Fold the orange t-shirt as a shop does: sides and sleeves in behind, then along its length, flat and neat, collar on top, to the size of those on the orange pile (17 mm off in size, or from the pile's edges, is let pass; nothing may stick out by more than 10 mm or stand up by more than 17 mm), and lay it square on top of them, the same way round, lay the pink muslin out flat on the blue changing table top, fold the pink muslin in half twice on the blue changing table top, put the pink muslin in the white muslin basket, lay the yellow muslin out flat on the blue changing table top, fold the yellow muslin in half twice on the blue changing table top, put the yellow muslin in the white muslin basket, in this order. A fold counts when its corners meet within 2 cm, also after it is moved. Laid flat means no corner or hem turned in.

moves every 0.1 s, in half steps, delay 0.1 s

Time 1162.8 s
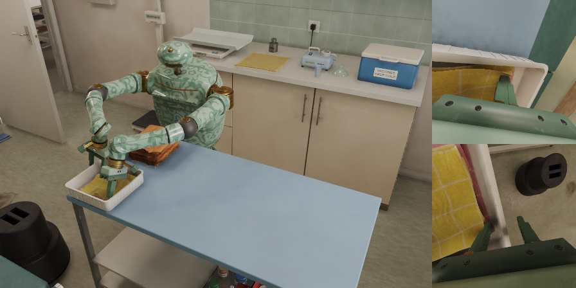C531 R361741598474596506415474545056e353678663 L387743548478588459458453422000e464692603

R500500500
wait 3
R500500502
R502500502
R502500504
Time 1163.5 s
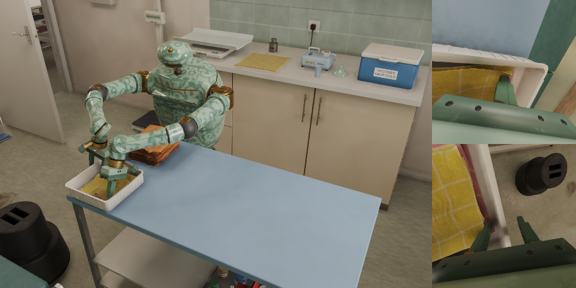C531 R361741598474596506415474545056e353678663 L387743548478588459458453422000e464692603

R502500504
R502500506
R504500506
hold
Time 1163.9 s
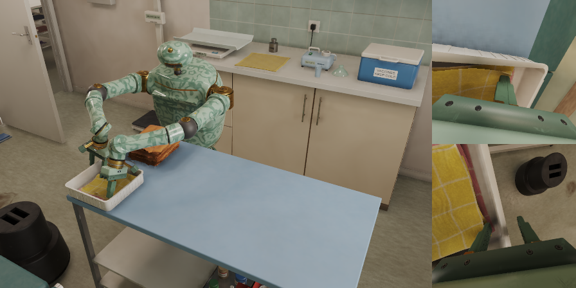C531 R361741599474596506415474545056e353678664 L387743548478588459458453422000e464692603

R502500504
hold
hold
hold
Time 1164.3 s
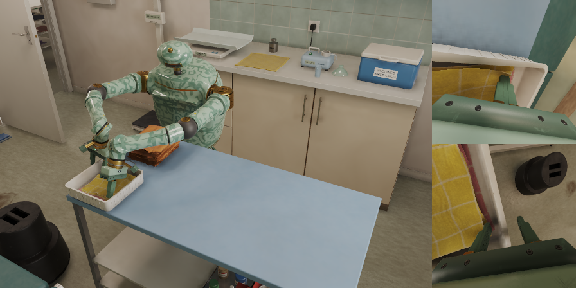C531 R361741599474596506415474545056e352678664 L387743548478588459458453422000e464692603

hold
R500496500
R500494500
R500492496
R498492492
R496496490
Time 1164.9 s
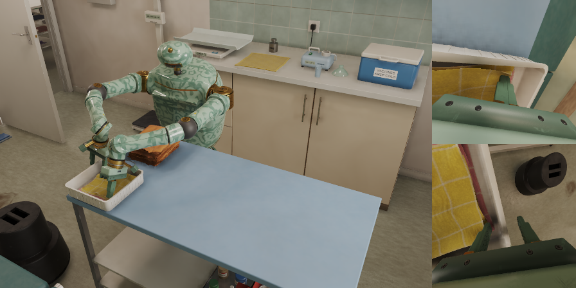C531 R361740598474596506415474545056e353678664 L387743548478588459458453422000e464692603

R498500490
R500504492
R502504494
hold
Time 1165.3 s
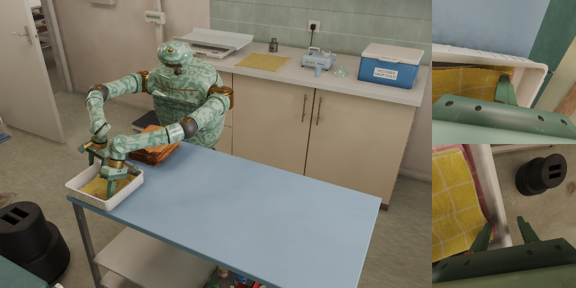C531 R361741597474596506415474545056e355678663 L387743548478588459458453422000e464692603

hold
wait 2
R500500502
R500502502
hold
